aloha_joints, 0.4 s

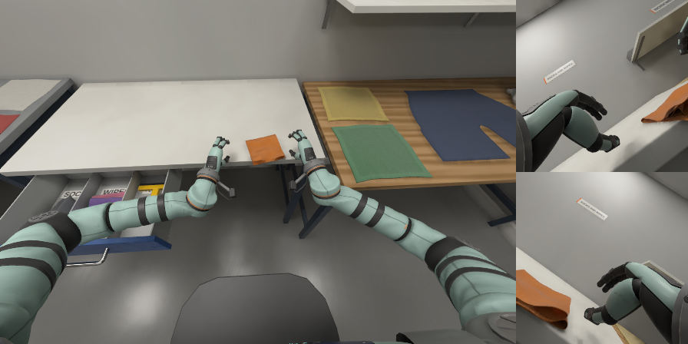R joints 30 45 -43 110 -37 -46 114, 579 -147 876, 79 28 -55, 57 1 82, 40, tips 12 13 104, 18 65 105, 3 66 105. L joints 51 45 -71 109 -27 -74 134, 567 79 867, 79 -27 -55, -57 0 -82, 39, tips 13 -13 104, 18 -65 106, 4 -65 105. Torso joints 203. Base. Head -3 45. Camera 163 -5 1312, 57 -4 -82, -5 -100 1
[0.883, 0.787, -1.241, 1.898, -0.466, -1.289, 2.330, 0.49, 0.013, -0.013, 0.104, 0.018, -0.065, 0.106, 0.004, -0.065, 0.105, 0.532, 0.789, -0.754, 1.919, -0.638, -0.809, 1.991, 0.50, 0.012, 0.013, 0.104, 0.018, 0.065, 0.105, 0.003, 0.066, 0.105, 0.203, 0.000, 0.000, 0.000, -0.052, 0.787]

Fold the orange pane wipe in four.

[0.883, 0.786, -1.241, 1.898, -0.466, -1.289, 2.331, 0.49, 0.012, -0.013, 0.104, 0.018, -0.065, 0.106, 0.004, -0.066, 0.105, 0.612, 0.859, -0.785, 1.962, -0.363, -0.843, 1.858, 0.53, 0.012, 0.013, 0.104, 0.018, 0.067, 0.105, 0.003, 0.067, 0.105, 0.203, 0.000, 0.000, 0.000, -0.052, 0.787]
